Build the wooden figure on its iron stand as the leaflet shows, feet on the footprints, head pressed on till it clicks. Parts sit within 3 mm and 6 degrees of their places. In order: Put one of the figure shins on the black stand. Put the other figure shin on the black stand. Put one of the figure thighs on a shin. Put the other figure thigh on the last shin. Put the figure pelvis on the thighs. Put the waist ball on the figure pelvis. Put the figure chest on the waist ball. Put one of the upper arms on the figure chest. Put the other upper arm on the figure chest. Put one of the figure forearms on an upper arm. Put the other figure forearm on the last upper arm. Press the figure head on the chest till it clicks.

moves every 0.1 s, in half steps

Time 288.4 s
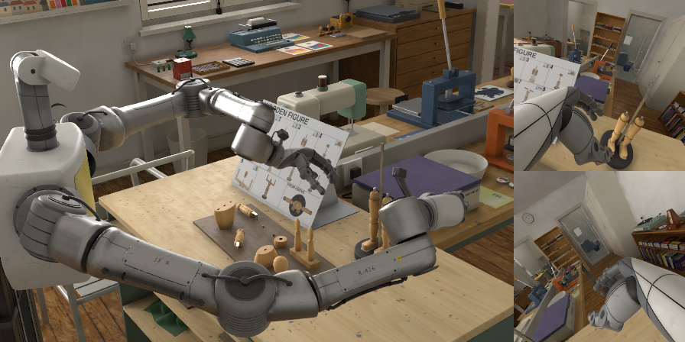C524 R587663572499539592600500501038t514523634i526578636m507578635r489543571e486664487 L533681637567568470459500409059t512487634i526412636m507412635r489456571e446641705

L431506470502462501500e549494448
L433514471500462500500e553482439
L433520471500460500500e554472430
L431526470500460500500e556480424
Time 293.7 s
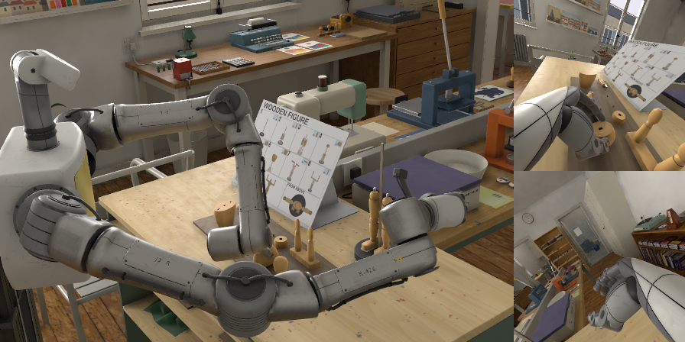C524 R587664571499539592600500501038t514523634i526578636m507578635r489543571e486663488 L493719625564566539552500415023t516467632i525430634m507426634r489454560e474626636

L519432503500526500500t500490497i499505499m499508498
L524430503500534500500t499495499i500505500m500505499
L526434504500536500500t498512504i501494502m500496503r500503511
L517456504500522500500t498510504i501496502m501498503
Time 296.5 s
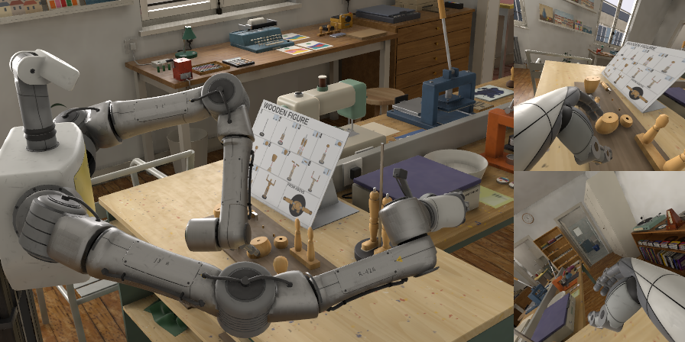C524 R587664571499539592600500501038t514523634i526578636m507578635r489543571e486663488 L483714622564569534548500412059t512487634i526412635m507412635r489457571e473619633

L487496544489494521500
L488494537490496520500
L490496527491496514500
L493498515496498507500
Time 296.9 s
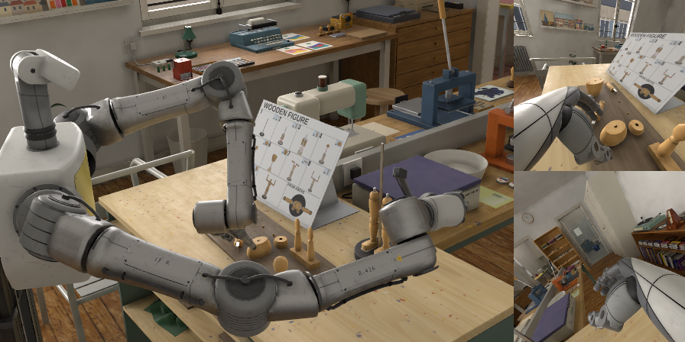C524 R587664572499539592600500501038t514523634i526578636m507578635r489543571e486663488 L481714630553579531551500414059t512487634i526412635m507412635r489457571e471616646

hold
L499498502
hold
hold
hold
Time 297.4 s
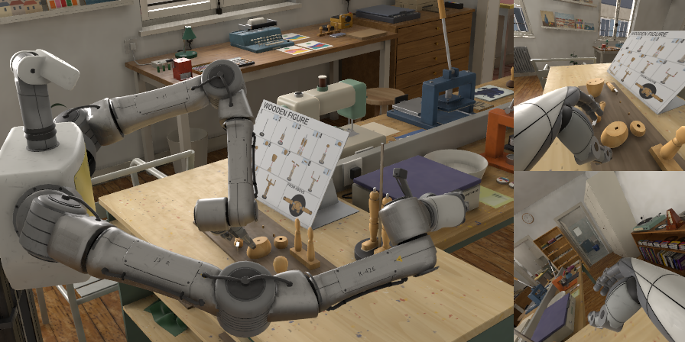C524 R587664571499539592600500501038t514523634i526578636m507578635r489543571e486663488 L480714630552580531551500414059t512487634i526412635m507412635r489457571e471616647

L514490516496498507500
L530482531492496512500
L535480539491496513500
L529484533492498512500
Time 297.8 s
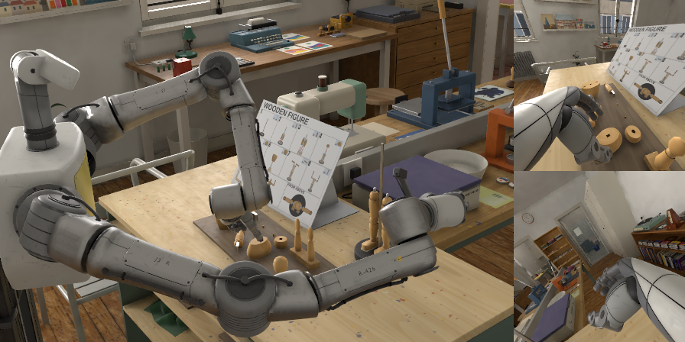C524 R587664572499539592600500501038t514523634i526578636m507578635r489543571e486663488 L486712636544585528553500415059t512487634i526412635m507412635r489457571e469612655

L517488518495500508500
L506494506
L499498502
hold
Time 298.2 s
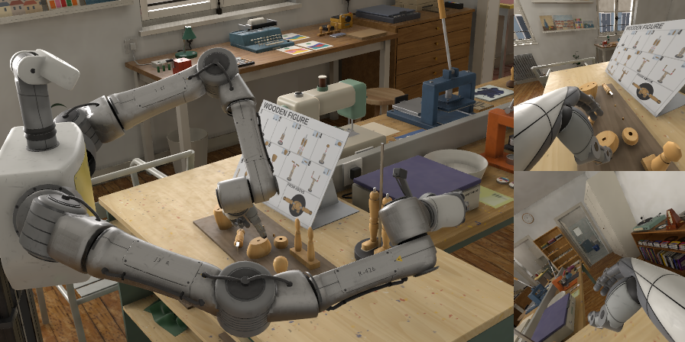C524 R587664571499539592600500501038t514523634i526578636m507578635r489543571e486663487 L488711637542587526553500415059t512487634i526412635m507412635r489457571e467611659

L497504501t501497500i500502500m500502500
L499524502t500495500m500501500
L499546502t501490499i500504500m500504499r500500499
L499552502501498498500t500499500i500501500m500501500r500500501
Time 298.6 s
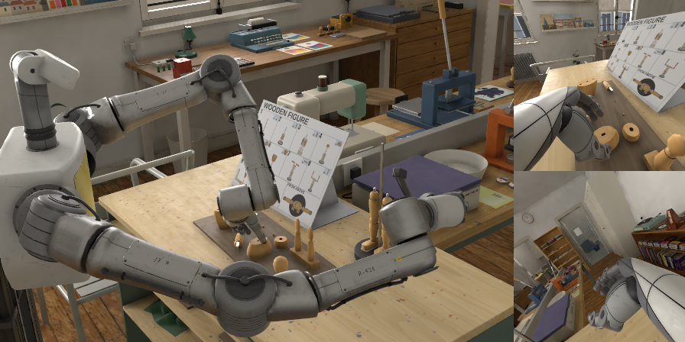C524 R587664571499539592600500501038t514523634i526578636m507578635r489543571e486663488 L488717637542587526553500415050t514480634i526414635m507414635r489457571e469615658

L499546502m500501500
L499540502r500500501
L497534501
L499520502
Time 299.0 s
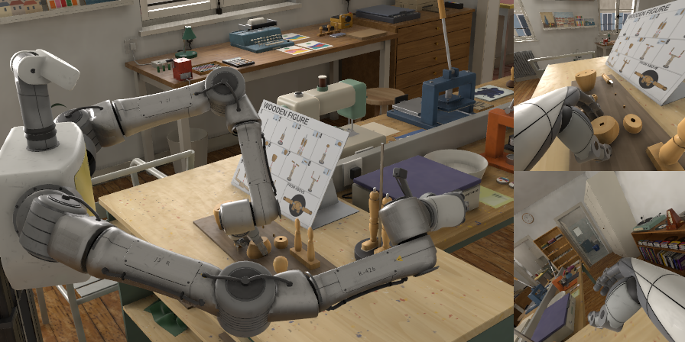C524 R587664571499539592600500501038t514523634i526578636m507578635r489543571e486663487 L488725637543586527554500416053t513483634i526414635m507414635r489457572e471623656

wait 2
Lt500498500i500501500m500501500
Lt501494500i500505500m500505500
hold
Lt501495500i500505500m500505500
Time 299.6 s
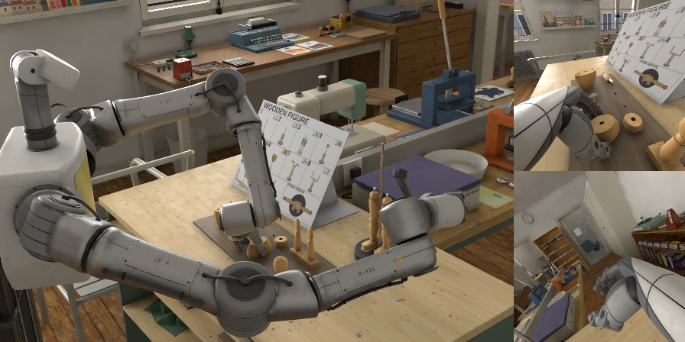C524 R587664571499539592600500501038t514523634i526578636m507578635r489543571e486663487 L488726637543586527553500415045t514479634i526418635m507418635r489457572e471623656

Lt501496500i500504500m500505500
Lt500499499i500499500m500501500
Lt500492498i499502500m500502499r500500498
Lt501485497i499506499m500505498r500500497
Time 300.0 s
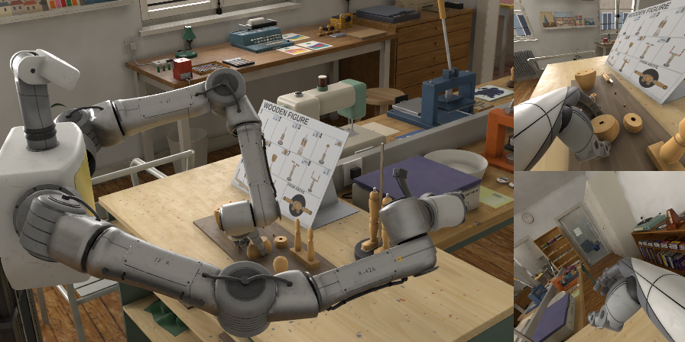C524 R587664571499539592600500501038t514523634i526578636m507578635r489543571e486663487 L488726637543586527553500415042t514477634i525419635m507419635r489457571e471623656

Lt501481496i499509498m500508497r500500497
Lt501483497m500509498r500500497
Lt501482497i499509499m500510498r500500497
Lt501482496r500500497
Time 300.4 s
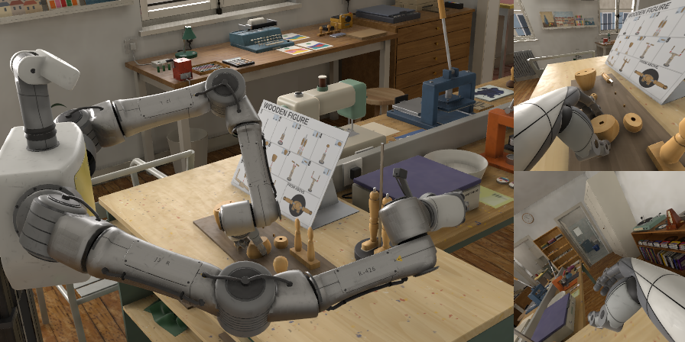C524 R587664571499539592600500501038t514523634i526578636m507578635r489543571e486663487 L488726637543586527553500415040t514476634i525420635m507420635r489457567e471623656

Lt501482496r500500497
L497496501t501482496r500499497
L499476502t501482496r500499497
L502452501500504500500t501482496r500499497e491462506
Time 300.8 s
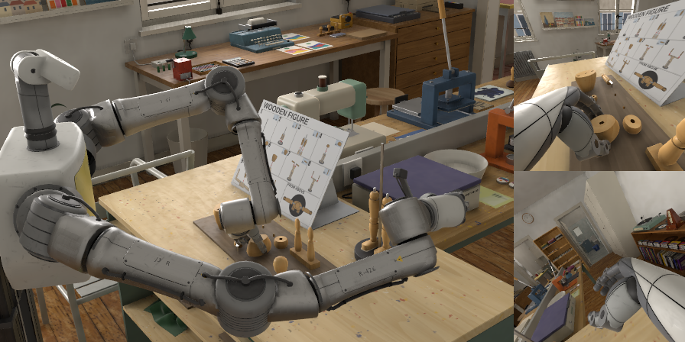C524 R587664571499539592600500501038t514523634i526578636m507578635r489543571e486664487 L488723638543586527553500415040t514476634i525420635m507420635r489456563e471622656

L511436502500510500500t501482496m499509497r500499498e486446508
L521432501500518500500t501482496r500499498e483442508
L532428502500528500500t501482496r500498499
L541420502500534500500t501482496
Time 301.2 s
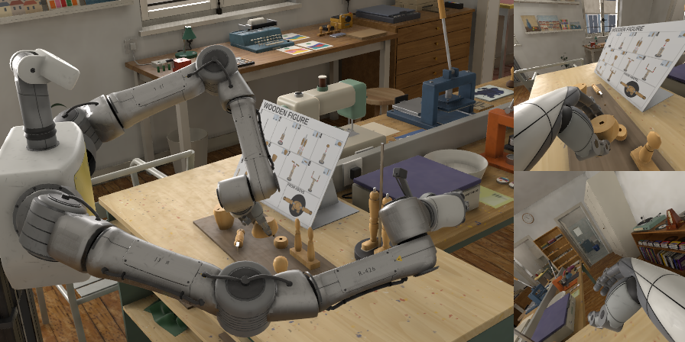C524 R587664571499539592600500501038t514523634i526578636m507578635r489543571e486663487 L494708637546587520539500408040t514476634i525420635m506420635r489454560e467609658

L546418503501536498500t501482496
L546420503501538498500t501482496
L548422502501540498500t500482496
L550424499500540500500t500482496
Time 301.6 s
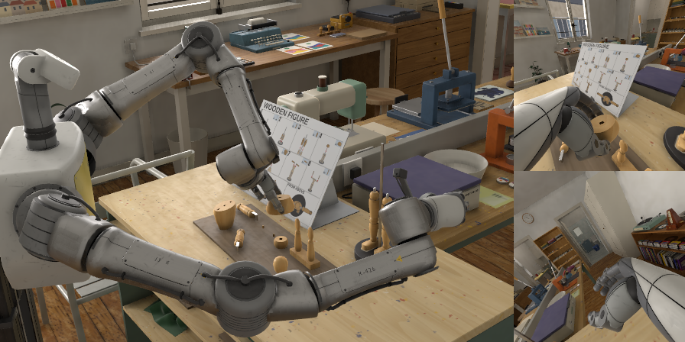C524 R587664571499539592600500501038t514523634i526578636m507578635r489543571e486663488 L505692637550586506512501401040t514476634i525420635m506420635r489453560e459595664

L552426497500538500500t500482496
L553426498501538498500t500482496e460458529
L553428498499538497500t500482496e462464530
L555428495499538497500t500482496
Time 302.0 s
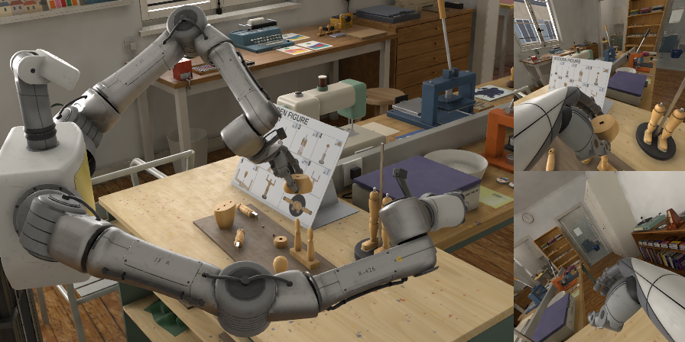C524 R587664571499539592600500501038t514523634i526578636m507578635r489543571e486663488 L517677635550587492484501401040t514476634i525420635m506420635r489453560e450586671

L560430495500538500500t500482496
L563432495500540500500t500482496
L568434498498540499500t500482496
L569436499499540497500t500482496
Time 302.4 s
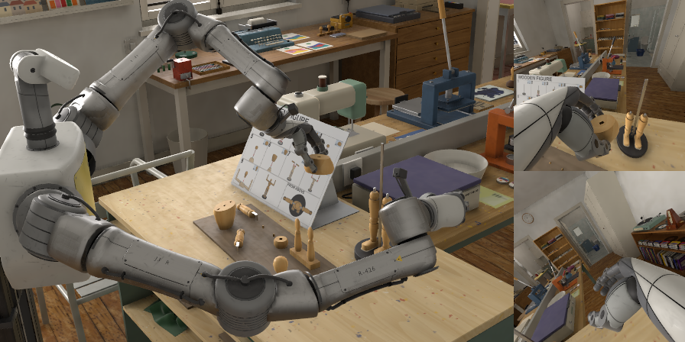C524 R587664571499539592600500501038t514523634i526578636m507578635r489543571e486663488 L531663634545587479457501410040t514476634i525420635m506420635r489453560e444583678

L574438500499538497500t500482496
L575438501498538499500t500482496
L580438501497540498500t499482496
L581440504497540498500t499482496
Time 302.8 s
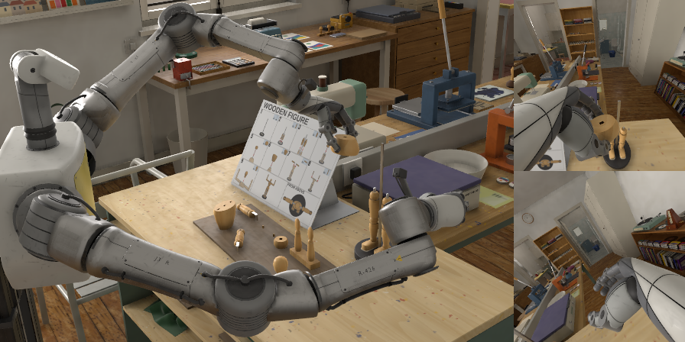C524 R587664571499539592600500501038t514523634i526578636m507578635r489543571e486663488 L547650633537587467433501426040t514476634i525420635m506420635r489453560e443587683

L584442506499538497500t499482496
L582448505499538497500t499482496
L579462503497536498500t499482496
L572480503497532498500t499482496
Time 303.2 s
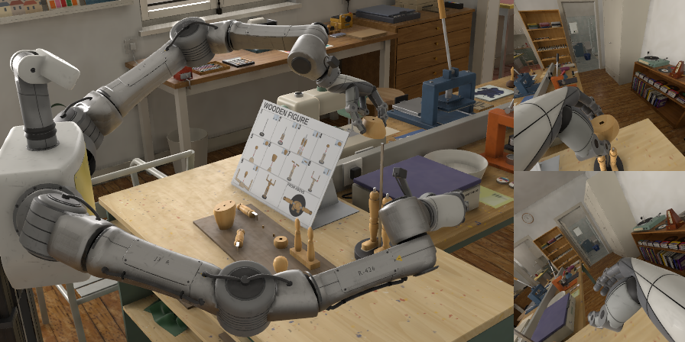C524 R587664572499539592600500501038t514523634i526578636m507578635r489543571e486663487 L564641634526587459415500447040t514476634i525420635m506420635r489453560e450596683

L546510503498520496500t499482496
L518534502498508496500t499482496
L500528500t499482496i500509498
L496510500t499482496
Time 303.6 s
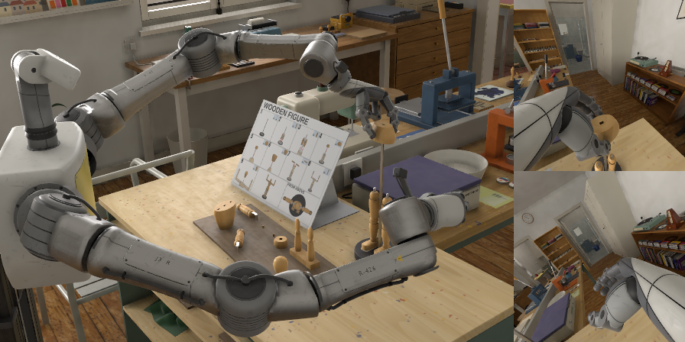C524 R587664572499539592600500501038t514523634i526578636m507578635r489543571e486663487 L568645634525587457412501452040t514477634i526420635m506421635r489453560e454603683

Lt499482496
Lt499482496
Lt499482496
Lt499482496
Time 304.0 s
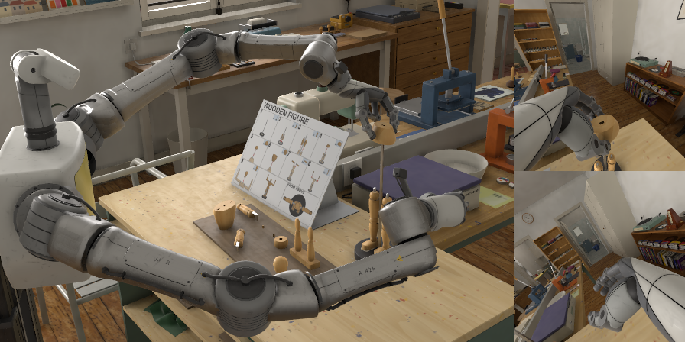C524 R587664572499539592600500501038t514523634i526578636m507578635r489543571e486663487 L568646634525587457412501452040t514477634i526420635m506421635r489453560e454603683

L497500501498500499500t499482496
L497504501496502500500t498482496
L497508501496502500500t498482496
L497506501t498482496
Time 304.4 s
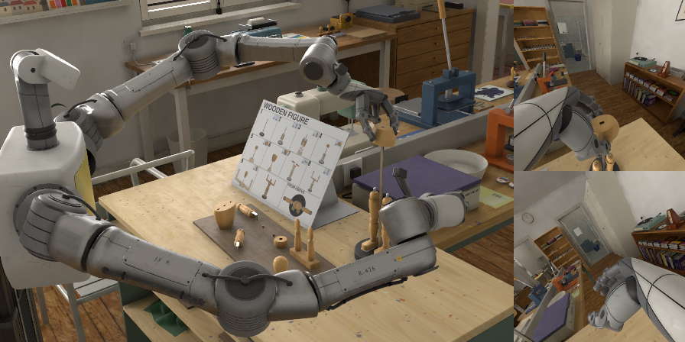C524 R587664572499539592600500501038t514523634i526578636m507578635r489543571e486663487 L568647634524586455412500453040t514477634i526421635m506421635r489453560e454605684

L497504501498500499500t498482496
L496504500t498482496
L496504500t498482496
L497504501t498482496
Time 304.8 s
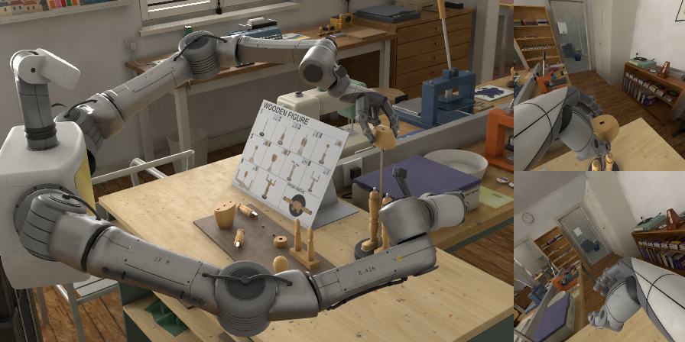C524 R587664572499539592600500501038t514523634i526578636m507578635r489543571e486663487 L568648634525585454412500453040t514477634i526421635m506421635r489453560e454605684

L497504501t498482496
Lt498482496
Lt498482496
Lt498482496
Lt498482496
Lt498482496
Lt498482496
Lt498482496
L496498500t498482496
Lt498482496
Lt498482496
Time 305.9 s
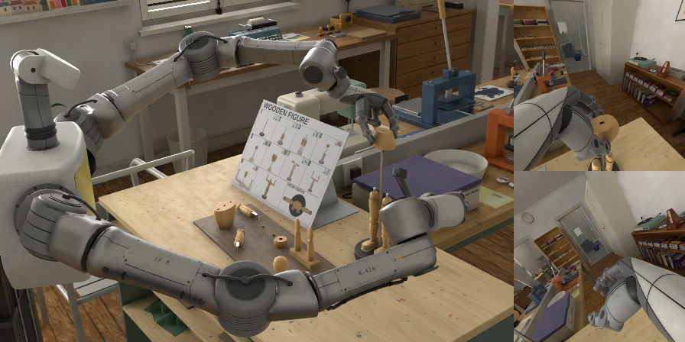C524 R587664572499539592600500501038t514523634i526578636m507578635r489543571e486663487 L568649634525585454412500453040t514477634i526421635m506421635r489453560e454606684

Lt498482496
Lt498482496
L496510500t498482496e507504493
L496524500t498482496
L497542498t498482496m500509498
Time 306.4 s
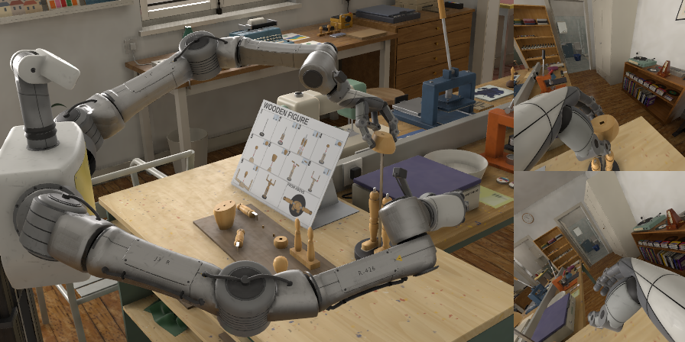C524 R587664572499539592600500501038t514523634i526578636m507578635r489543571e486663487 L568652634525585454412500453040t514476634i526420635m506420635r489453560e454606684

L497554501t498482496
L497566501t498482496
L497570498t498482496
L497570498t498482496
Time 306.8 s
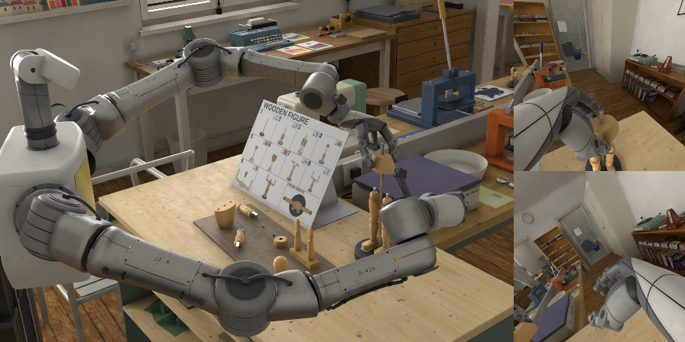C524 R587664572499539592600500501038t514523634i526578636m507578635r489543571e486663487 L568667634525585454412500453040t514477634i526421635m507421635r489453560e456611685

L498564499t498482496
L496552500t498482496i498508499
L496536500t498482496
L496522500t498482496
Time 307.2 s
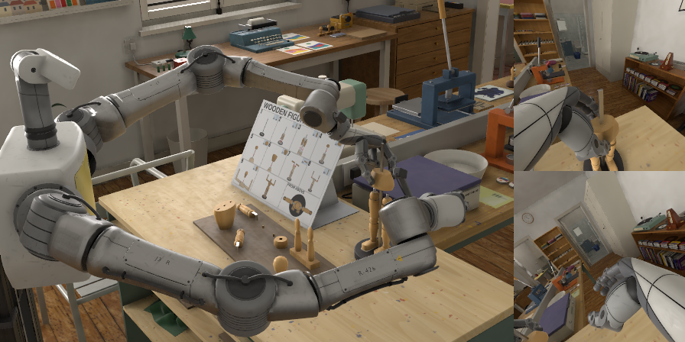C524 R587664572499539592600500501038t514523634i526578636m507578635r489543571e486663487 L568677634525585454412500453040t514476634i526420635m507420635r489453560e457615685

L496514500t498483495
L498510499t498483496
L498510499t498483496
L496510500t498483496
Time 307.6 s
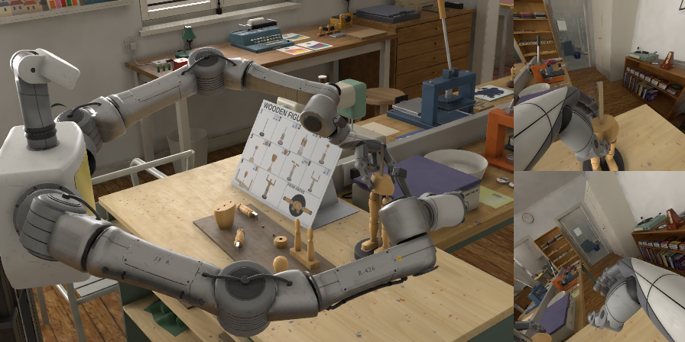C524 R587664572499539592600500501038t514523634i526578636m507578635r489543571e486663487 L568680634525585454412500453040t514477634i525420635m507421635r489453560e458617685

L496508500t497483496
Lt497483496
L496500500t497483496
Lt497483496
Lt497483496
L497500498t497483496
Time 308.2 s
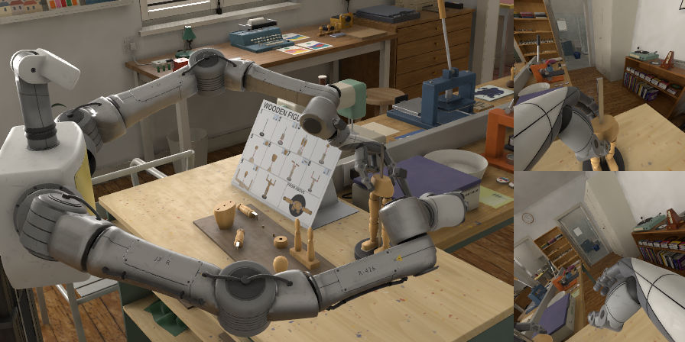C524 R587664572499539592600500501038t514523634i526578636m507578635r489543571e486663487 L568681634525585454412500453040t514476634i525420635m507421635r489453560e458617685

L497504498t497483496
L496508500t497483496
Lt497483496
L496504500t498487497i499506499m500507498
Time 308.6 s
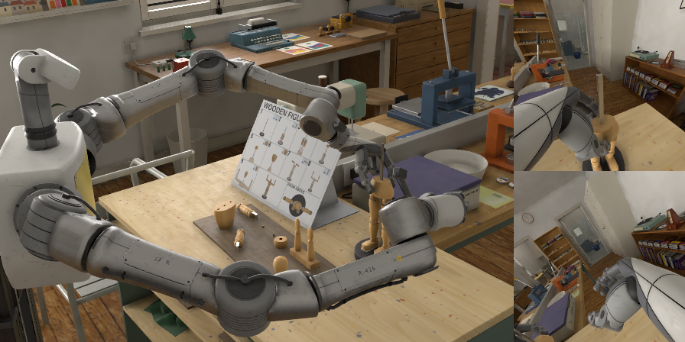C524 R587664572499539592600500501038t514523634i526578636m507578635r489543571e486663487 L568682634525585454412500453040t514476634i525420635m507421635r489453560e458618685

L497502498t499496499i500502499m500502499
Lt500501500i500499500m500499500
L497500501
Lt500501500i500499500m500499500
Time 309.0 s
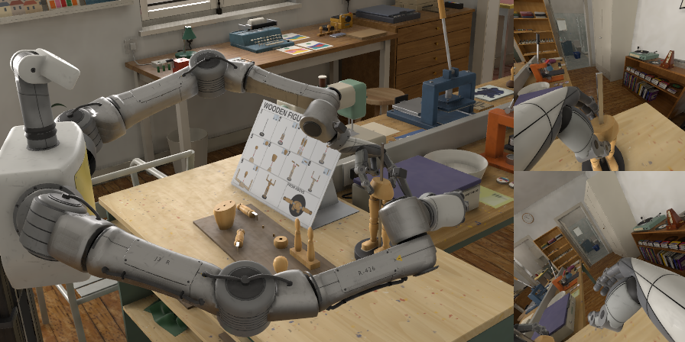C524 R587664572499539592600500501038t514523634i526578636m507578635r489543571e486663487 L568683634525585454412500453043t514478634i526419635m507419635r489453560e458618685

Li500499500m500499500
Lt500502500i500497500m500497500
L496498500t499507500i500494500m500494500r500501503
Li500495500m500495500r500501506
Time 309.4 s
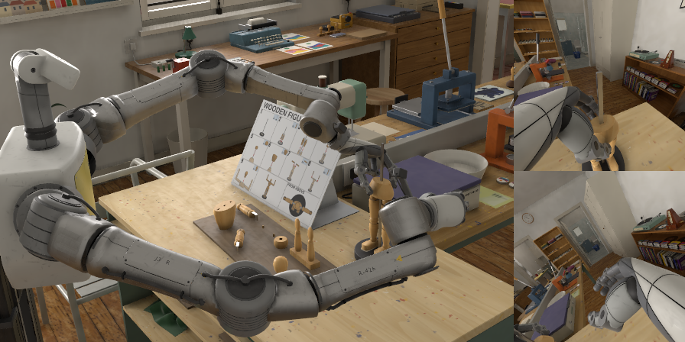C524 R587664572499539592600500501038t514523634i526578636m507578635r489543571e486663487 L568683634525585454412500453052t513483634i526414635m507414635r489454562e458618685

Lt499504500i500498500m500498500r500501506
Lr500501506
L496494502r500502504
L490478515r500502504
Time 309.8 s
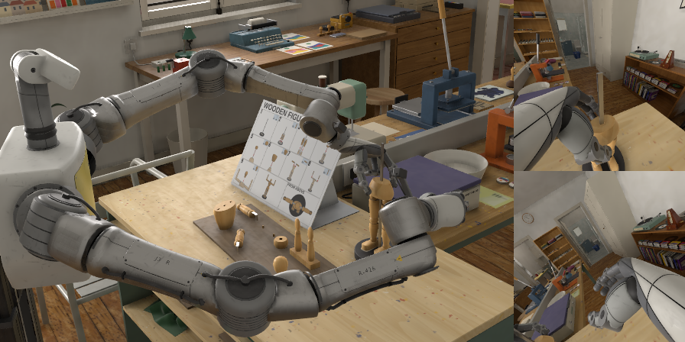C524 R587664572499539592600500501038t514523634i526578636m507578635r489543571e486663487 L568682634525585454412500453056t513485634i526413635m507413635r489456569e458618685

L482460529
L476448537
L477450535
L486466522e489490510
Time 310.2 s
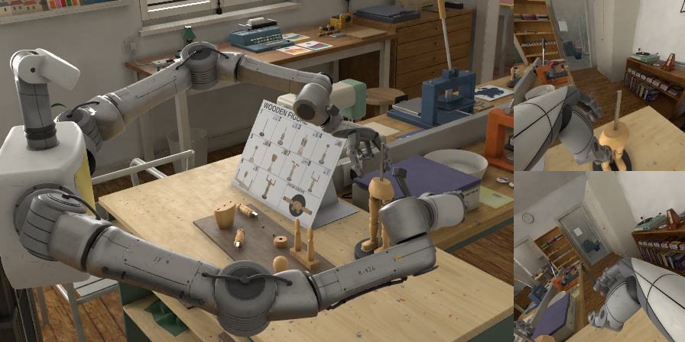C524 R587663572499539592600500501038t514523634i526578636m507578635r489543571e486663487 L564673641525585454412500453056t513485634i526413635m507413635r489457571e453614691

hold
L498498499
hold
hold
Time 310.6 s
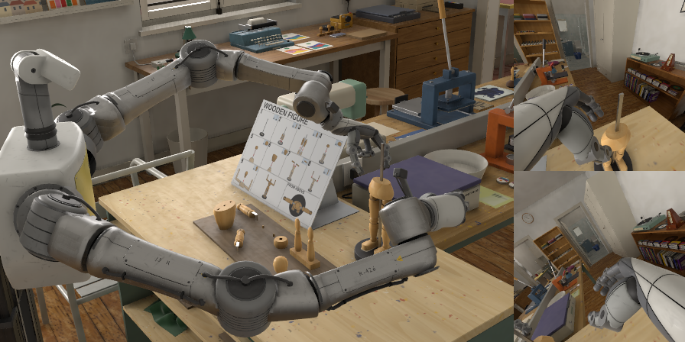C524 R587664572499539592600500501038t514523634i526578636m507578635r489543571e486663487 L564673641525585454412500453056t513485634i526413635m507413635r489457571e452613691

Lt500503501i499496501m500505498
Lt498510502i496488502m499523487
Lt497518500i494481500m499536466
Lt497520498i494483498m500531457
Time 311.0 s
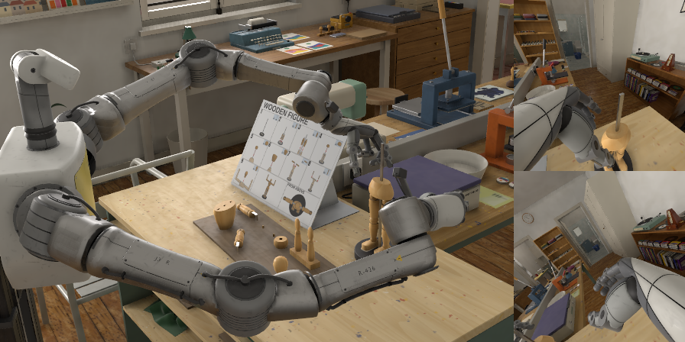C524 R587664572499539592600500501038t514523634i526578636m507578635r489543571e486663487 L564672641525585454412500453062t510499635i521397637m505445610r489457571e452613691

Lt498515497i495487497m501515465
Lm501504483
Li498497499m501502493
Lt500501500m500500494
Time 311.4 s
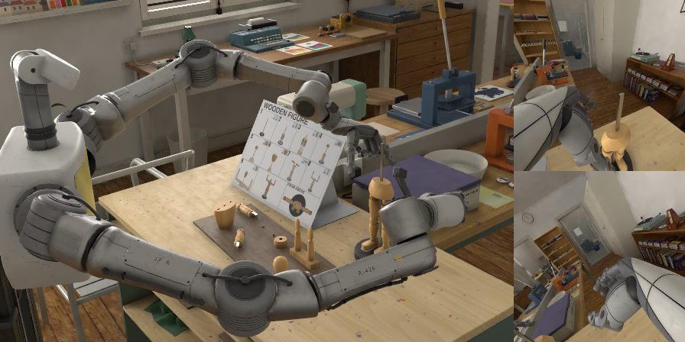C524 R587664572499539592600500501038t514523634i526578636m507578635r489543571e486663487 L564673641525585454412500453073t509510633i517388634m507454584r489457571e452613691

hold
hold
L473502502499492497500t501494501i500508501
L445508505498484496500t502491501i500511501
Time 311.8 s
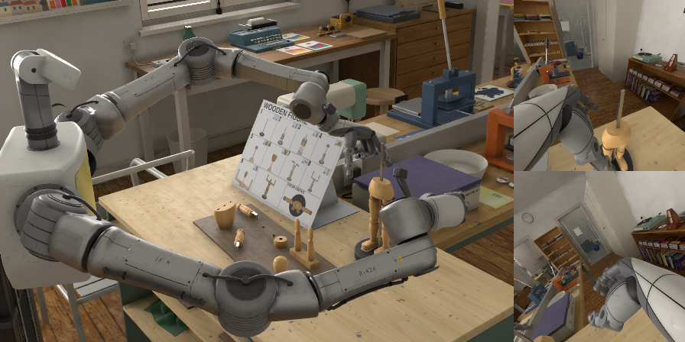C524 R587664572499539592600500501038t514523634i526578636m507578635r489543571e486663487 L561673642527585455414501450068t509507633i516393635m506453580r489457571e451611692

L417512507494476494500t502489501i500512501
L401518506495470492500t502489500i500510500
L395526504495466492500t502489500i500510500
L397534506495464492500t502489500i500511500
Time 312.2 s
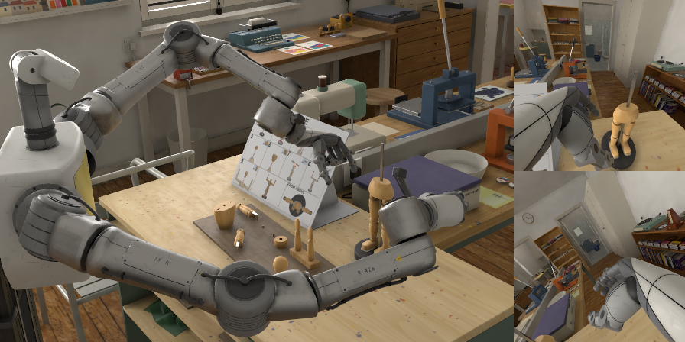C524 R587663571499539592600500501038t514523634i526578636m507578635r489543571e486663487 L542678643542581459427503432046t512493634i517407635m506453580r489457571e442601696

L401542506495464492500t502490500i500506500
L404548505495464492500t501496500i500505500
L405554504494466491500t501497500i500503500
L406556502494466491500t500498500
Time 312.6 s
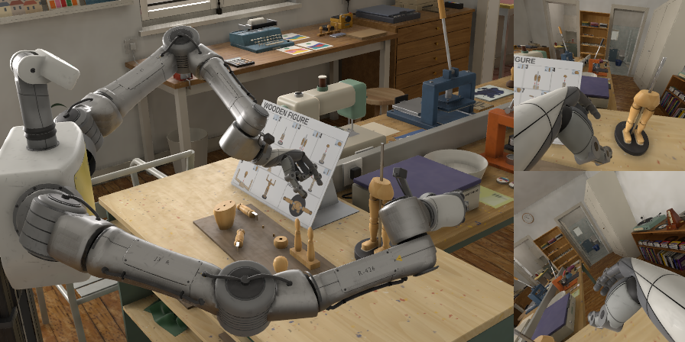C524 R587664572499539592600500501038t514523634i526578636m507578635r489543571e486663488 L523688645557576467446504416036t513486634i517414635m506453580r489457571e440605700

L409558501494464491500e535542486
L413562502495464492500t500502500
L418568502495464492500t500497500i500506500r500500499
L420574503494464491500t500501500i499500500r500499500
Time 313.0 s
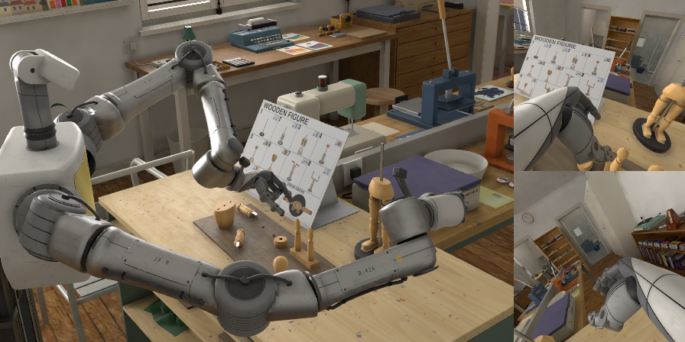C524 R587664571499539592600500501038t514523634i526578636m507578635r489543571e486663488 L506701646568570480469503405033t513484634i516417635m506453580r489457571e448615697

L427576506494466491500t500499500i500501500
L435574506495468492500i500497500r500500501e549576460
L448562503496472495500t500499500e546554451
L464546501498480496500e536534454
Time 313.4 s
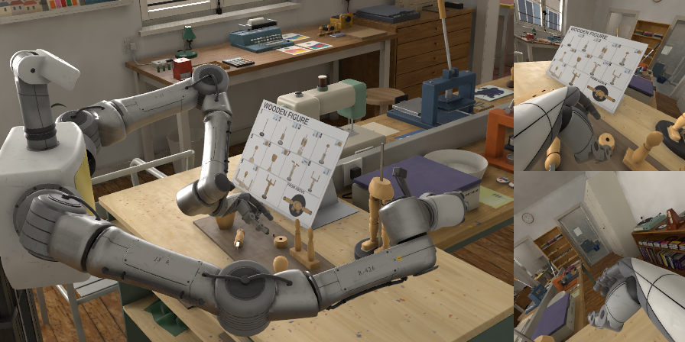C524 R587664572499539592600500501038t514523634i526578636m507578635r489543571e486663488 L494714647575566492489500401034t513484634i516415635m506453580r489456572e457630690

L478526500499488497500e522516473
hold
hold
hold
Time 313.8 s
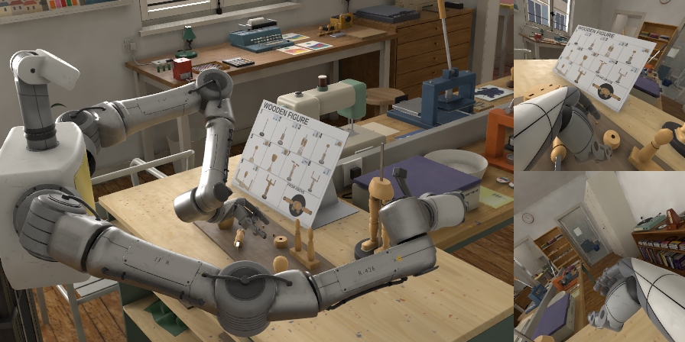C524 R587664572499539592600500501038t514523634i526578636m507578635r489543571e486663488 L493717647576565494493500400034t513484634i516415635m506453580r489457572e460632686

hold
hold
L500500500
L500500500500500500500
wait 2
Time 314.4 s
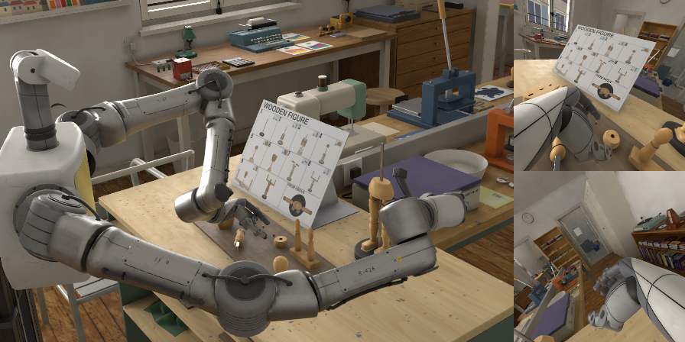C524 R587664572499539592600500501038t514523634i526578636m507578635r489543571e486663488 L493717647575566495493500400034t513484634i516415635m506453580r489457572e460632686

L513516501t500499500i500502500e511496479
L529534499i500501500e518504469
L534540498t500495500i500505500m500500499r500500498e515514476
L529534499t500499500i500501500m500500501r500500499
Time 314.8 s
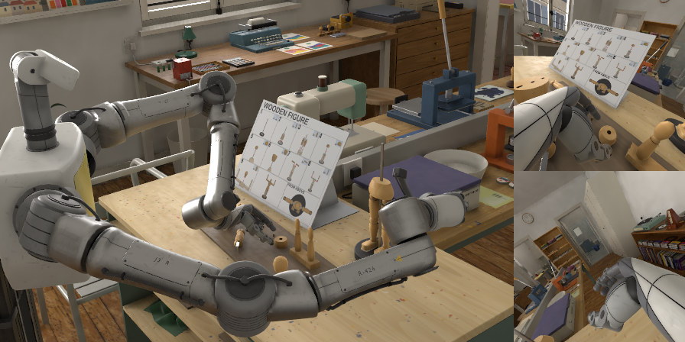C524 R587664571499539592600500501038t514523634i526578636m507578635r489543571e486664488 L498723647576565495493500400031t513482634i516417635m506453580r489457571e463633682

L522530500i500501500m500500501
L517526499t500495499i500506499m500500499
L512514500t500499500i500501500m500499500r500500501
Li500499500
